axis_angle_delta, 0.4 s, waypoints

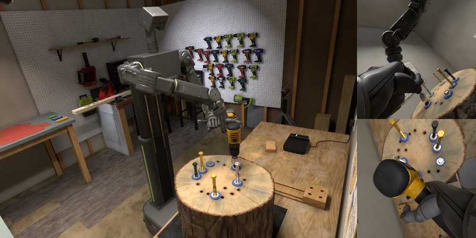R 650 -43 1112, 82 43 -37, -19 -40 -89, 26, tips 29 21 94, 17 80 100, 5 38 76, -8 30 70, -25 43 68. L 482 -36 1054, 54 -61 -57, -38 43 -82, 0, tips 29 -55 86, 17 -35 54, 5 -34 54, -8 -32 49, -18 -31 45. Base. Camera 1113 -817 1566, -69 61 -38, 70 71 -12

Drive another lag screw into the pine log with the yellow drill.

right position: -0.2 0.1 0.1; rotation: -0.23 0.90 0.37 2.0; gripper: 1.4; thumb: -0.3 4.7 -2.0; index: 0.0 -0.7 0.3; middle: 0.0 -0.5 -1.3; ring: -0.1 0.4 -3.1; little: 0.6 -0.8 -3.0
left position: -0.2 -0.1 -0.3; rotation: -0.74 0.14 -0.66 0.1; thumb: 0.0 0.0 0.0; index: 0.0 0.0 0.0; middle: 0.0 0.0 0.0; ring: 0.0 0.0 0.0; little: -0.1 -0.1 0.1
base: 0.0 0.0 0.0
